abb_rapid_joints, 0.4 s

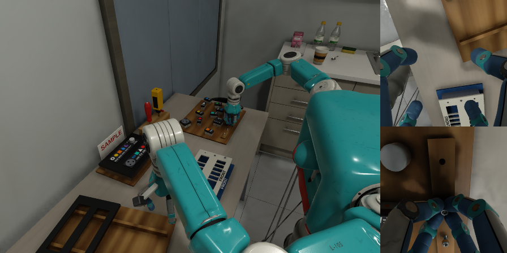R joints 49 87 -61 110 -93 73 95, 397 -438 31, 0 0 -100, -50 86 0, 6, tips 0 -9 123, 10 0 123, 0 11 123, -9 0 124. L joints 89 62 -63 92 -79 102 74, 491 270 247, -1 -1 -100, 91 40 -1, 76, tips 0 45 123, 44 0 123, 0 -45 123, -44 0 123. Torso joints 401. Base. Camera 349 615 757, 20 -78 -59, -97 -25 0
T_ROB_R: MoveAbsJ [49.0,86.6,-61.1,109.6,-93.4,73.0,95.2], vmax, fine, tool0;
T_ROB_R: g_MoveTo 6.1;
T_ROB_R: Set_thumb [0.0,-8.8,123.2];
T_ROB_R: Set_index [10.1,0.0,123.5];
T_ROB_R: Set_middle [0.0,10.8,123.3];
T_ROB_R: Set_ring [-9.1,0.0,123.8];
T_ROB_L: MoveAbsJ [89.1,62.4,-62.9,91.7,-79.0,102.0,74.1], vmax, fine, tool0;
T_ROB_L: g_MoveTo 76.3;
T_ROB_L: Set_thumb [0.0,44.9,123.2];
T_ROB_L: Set_index [44.1,0.0,123.1];
T_ROB_L: Set_middle [0.0,-44.8,123.1];
T_ROB_L: Set_ring [-44.3,0.0,123.2];
Set_torso [401.2];
Set_base [0.0,0.0,0.0];

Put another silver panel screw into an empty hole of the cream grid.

T_ROB_R: MoveAbsJ [49.8,87.3,-60.5,110.2,-92.4,74.0,95.2], vmax, fine, tool0;
T_ROB_R: g_MoveTo 0.0;
T_ROB_R: Set_thumb [0.0,-3.9,121.0];
T_ROB_R: Set_index [4.3,0.0,119.9];
T_ROB_R: Set_middle [0.0,2.9,119.9];
T_ROB_R: Set_ring [-2.4,0.0,120.2];
T_ROB_L: g_MoveTo 76.5;
T_ROB_L: Set_thumb [0.0,44.2,123.0];
T_ROB_L: Set_index [44.4,0.0,123.1];
T_ROB_L: Set_middle [0.0,-45.1,123.1];
T_ROB_L: Set_ring [-44.6,0.0,123.2];
Set_base [0.2,0.0,0.0];
